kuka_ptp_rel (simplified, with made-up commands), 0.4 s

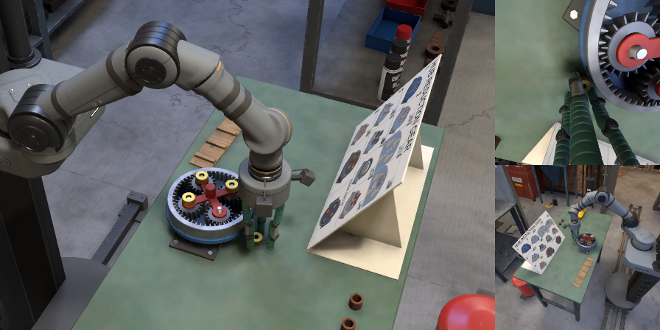R joints 39 -50 45 89 -14 54 99, 597 -15 15, 1 0 -100, -98 20 -1, 31. Torso joints 751. Base. Camera 858 -919 1135, -22 68 -70, 94 34 3

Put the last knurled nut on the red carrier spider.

PTP_REL {A1 -0.21, A2 0.24, A3 -0.95, A4 -0.02, A5 -0.34, A6 1.13, A7 -0.36}
GRIP(19.5)
